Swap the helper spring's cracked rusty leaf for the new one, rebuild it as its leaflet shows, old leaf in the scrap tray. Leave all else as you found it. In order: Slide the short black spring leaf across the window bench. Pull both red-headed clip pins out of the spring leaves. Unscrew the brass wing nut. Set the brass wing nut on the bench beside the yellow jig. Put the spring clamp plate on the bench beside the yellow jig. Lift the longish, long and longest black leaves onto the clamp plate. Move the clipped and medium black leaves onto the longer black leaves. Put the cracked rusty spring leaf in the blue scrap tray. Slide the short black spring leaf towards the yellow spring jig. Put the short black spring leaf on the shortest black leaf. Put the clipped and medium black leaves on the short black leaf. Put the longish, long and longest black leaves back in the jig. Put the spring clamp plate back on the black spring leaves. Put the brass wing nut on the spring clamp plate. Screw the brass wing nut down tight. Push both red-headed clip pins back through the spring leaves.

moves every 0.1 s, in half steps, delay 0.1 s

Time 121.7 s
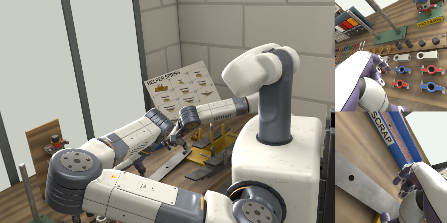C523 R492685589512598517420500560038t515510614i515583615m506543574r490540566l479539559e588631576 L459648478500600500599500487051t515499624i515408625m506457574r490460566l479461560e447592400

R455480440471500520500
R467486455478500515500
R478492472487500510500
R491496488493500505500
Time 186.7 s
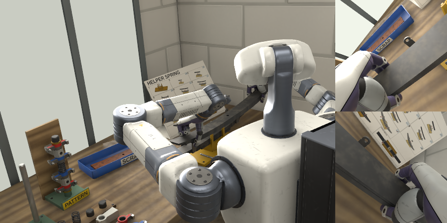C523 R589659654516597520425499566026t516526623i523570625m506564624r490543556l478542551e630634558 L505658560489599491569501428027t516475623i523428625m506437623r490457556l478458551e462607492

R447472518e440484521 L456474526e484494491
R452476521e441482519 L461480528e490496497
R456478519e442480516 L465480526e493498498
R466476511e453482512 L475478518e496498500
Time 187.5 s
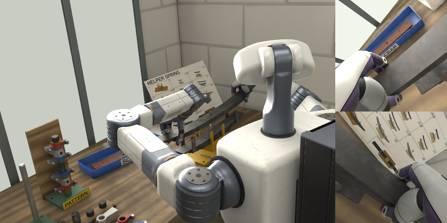C523 R576662664516597520425499566026t516526623i523570625m506564624r490543556l478542551e613630563 L492661569489599491569500428027t516475623i523428625m506437623r490457556l478458551e459609491

Le502488499
R493466488 Le502490499
Le502490499
Le502488499
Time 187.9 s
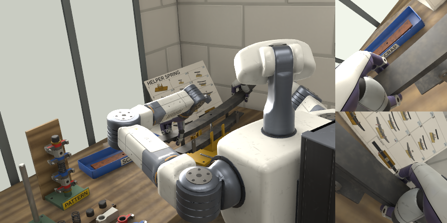C523 R576662664516597520425499566026t516526623i523570625m506564624r490543556l478542551e613630563 L492661570489599491569501428027t516475623i523428625m506437623r490457556l478458551e459610491

Le501484497
hold
L503468492
R494468485 L503468490
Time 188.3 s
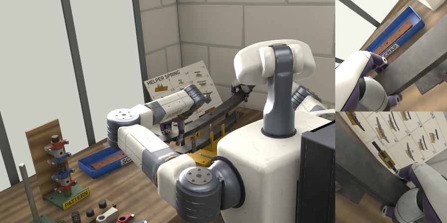C523 R576662664516597520425499566026t516526623i523570625m506564624r490543556l478542551e613630563 L492661569489599491569501428027t516475623i523428625m506437623r490457556l478458551e459609491

R493470483505500502500 L505472490
R495474482 L505474490507500502500
R495476482503500503500 L505478490
R494478485503500503500 L503478490e497496497
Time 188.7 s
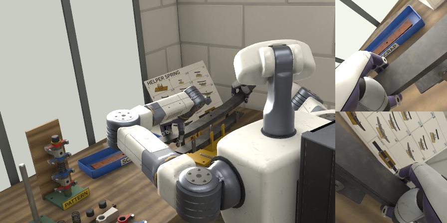C523 R576663663515597520425498566026t516526623i523570625m506564624r490543556l478542551e615632562 L492663569489599492569502428027t516475623i523428625m506437623r490457556l478458551e459610491

R492478486 L501480491e500496500
R492476486 L502478493e499492498
R495476487 L503478492e499494498
R497476486 L504478494e499494498
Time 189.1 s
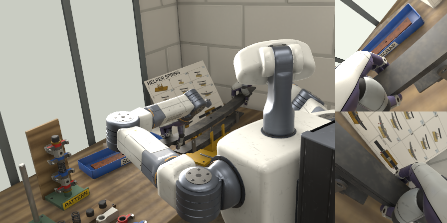C523 R576665663515597520425498566026t516526623i523570625m506564624r490543556l478542551e616633562 L492665569489599492569502428027t516475623i523428625m506437623r490457556l478458551e459611491

R495478487 L504480494e499496498
R495478487 L504478494e499494498
R493478488 L503478492e500498500
R495478487 L503478492e500498500
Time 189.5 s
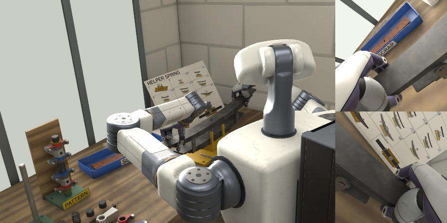C523 R576668663515597520425498566026t516526623i523570625m506564624r490543556l478542551e616634562 L492668569489599492569502428027t516475623i523428625m506437623r490457556l478458551e459612491

R495476487 L503480492e499492498
R495476487 L504480494e503494501
R495478487 L504478494e503494501
R495478487 L504478494e499494498
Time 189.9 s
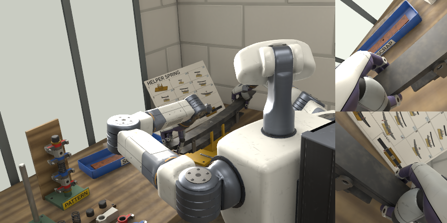C523 R576670663515597520425498566026t516526623i523570625m506564624r490543556l478542551e616636562 L492670569489599492569502428027t516475623i523428625m506437623r490457556l478458551e459614491

R495478487 L503482492e500496500
R493480488 L503486492504502500500e500498500
R494484490 L503490492e500498500
R495486487 L504490494e500500500
